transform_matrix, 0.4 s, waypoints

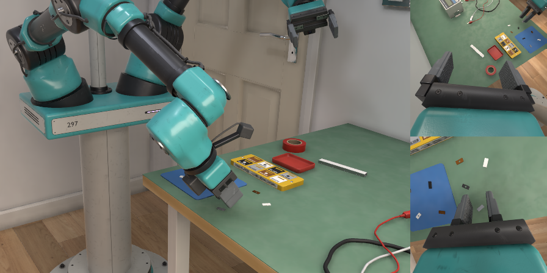R 797 -86 34, 6 61 -79, 99 -10 -1, 30. L 604 337 299, 76 -39 -52, -58 -77 -27, 94. Camera 1426 -602 442, -76 55 -34, 58 81 3
right matrix: 0.084 0.995 0.056 0.797 0.785 -0.101 0.612 -0.086 0.614 -0.007 -0.789 0.034; gripper: 0.030
left matrix: 0.292 -0.579 0.761 0.604 -0.506 -0.769 -0.391 0.337 0.811 -0.271 -0.518 0.299; gripper: 0.094

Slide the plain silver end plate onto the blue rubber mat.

right matrix: -0.011 1.000 -0.017 0.797 0.789 0.019 0.614 -0.086 0.614 -0.007 -0.789 0.036
left matrix: 0.293 -0.580 0.761 0.604 -0.506 -0.769 -0.391 0.338 0.812 -0.270 -0.518 0.299
